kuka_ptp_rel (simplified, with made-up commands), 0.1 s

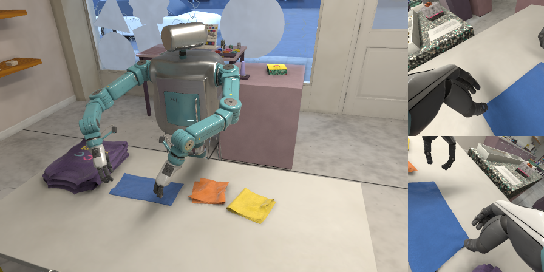R joints 82 23 -72 57 79 -63 8, 643 -126 896, -24 10 -97, 88 45 -17, 35, tips 15 22 124, 21 72 125, 4 72 125. L joints 86 20 -78 48 85 -62 29, 662 128 900, -31 -32 -90, -95 10 29, 34, tips 15 -22 124, 21 -71 125, 4 -71 125. Torso joints 277. Base. Camera 1458 607 1618, -82 -31 -48, -33 94 -4

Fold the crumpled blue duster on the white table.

R: PTP_REL {A1 -0.32, A2 0.16, A3 0.37, A4 0.43, A5 0.74, A6 -0.11, A7 -3.55}
R: GRIP(36.5)
L: GRIP(34.2)
